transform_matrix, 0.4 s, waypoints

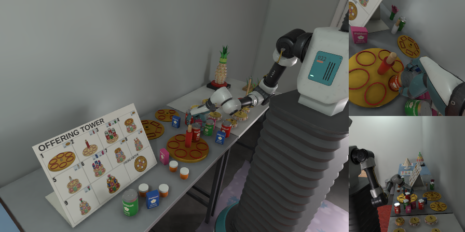R 317 -384 93, 2 2 -100, 59 -81 0, 46, tips 15 15 124, 24 76 125, 6 75 125, -10 43 56, -22 41 51. Base. Camera 967 359 721, -49 -71 -50, -84 54 6
matrix: 0.806 0.592 0.016 0.317 0.591 -0.806 0.017 -0.384 0.023 -0.004 -1.000 0.093; gripper: 0.046; thumb: 0.015 0.015 0.124; index: 0.024 0.076 0.125; middle: 0.006 0.075 0.125; ring: -0.010 0.043 0.056; little: -0.022 0.041 0.051
base: 0.000 0.000 0.000

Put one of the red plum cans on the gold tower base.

matrix: 0.806 0.591 0.016 0.316 0.591 -0.806 0.016 -0.384 0.023 -0.004 -1.000 0.089; gripper: 0.051; thumb: 0.015 0.011 0.125; index: 0.024 0.079 0.125; middle: 0.006 0.079 0.125; ring: -0.010 0.043 0.055; little: -0.021 0.041 0.051
